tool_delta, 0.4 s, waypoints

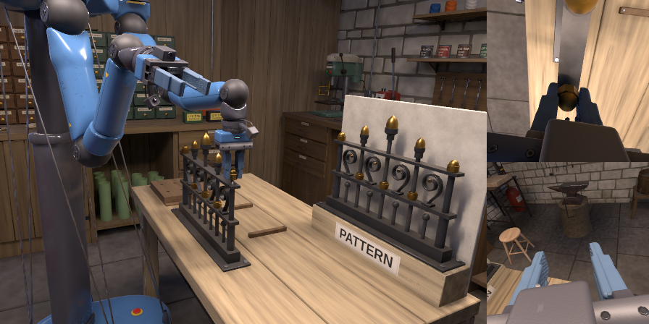R -97 46 734, 72 29 -63, -66 0 -75, 54. L -20 300 1012, 0 100 0, 92 0 39, 25. Base. Camera 573, 1 25 97, 100 -3 0

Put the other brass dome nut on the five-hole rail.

R500500500 L500501508500500500475 B500500500
